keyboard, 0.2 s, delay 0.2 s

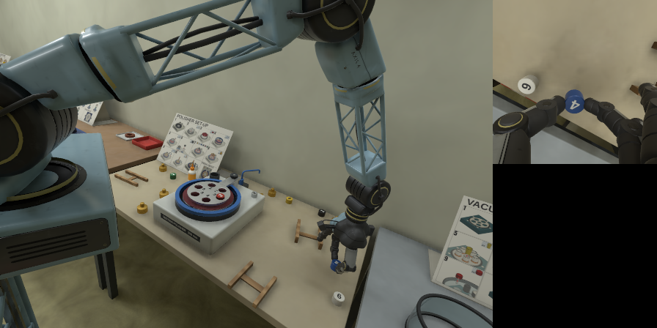R 367 557 573, 1 100 3, 2 -3 100, 25, tips 0 -26 175, 30 101 174, 0 23 177, -30 102 174. Base. Camera 630, 5 41 91, 99 -13 0

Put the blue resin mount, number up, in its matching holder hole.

> a43 r12 w18 x15
